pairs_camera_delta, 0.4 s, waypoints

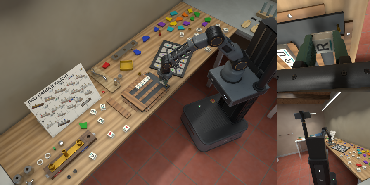R 183 -90 1713, 1 58 82, 74 54 -40, 33. Base. Camera 1419, -1 -57 -82

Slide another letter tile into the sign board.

position x=-3 y=+4 z=+4 rotation rx=-0.1 ry=+0.1 rz=+0.5 grip=-12 | base forward=+0 left=+0 turn_left=+0.0
